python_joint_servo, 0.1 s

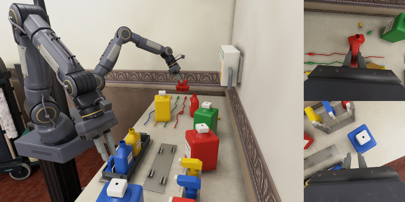R joints -57 21 -80 115 3 32 -3, 438 -340 252, 35 -13 -93, -35 -94 0, 20. L joints 30 26 -11 76 13 45 -51, 533 537 252, 49 -1 -87, -3 -100 0, 18. Torso joints 583. Base. Camera 707 -747 593, -28 89 -35, 96 28 -4
right.servo_j([-0.989, 0.359, -1.393, 2.009, 0.055, 0.550, -0.045])
right.gripper.move(0.020)
left.servo_j([0.518, 0.455, -0.187, 1.321, 0.221, 0.782, -0.898])
left.gripper.move(0.018)
torso.move(0.583)
base.move(0.000, 0.000, 0.000)

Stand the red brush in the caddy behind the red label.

right.servo_j([-0.988, 0.359, -1.392, 2.008, 0.055, 0.550, -0.046])
left.servo_j([0.482, 0.347, -0.145, 1.426, 0.199, 0.836, -0.968])
left.gripper.move(0.000)
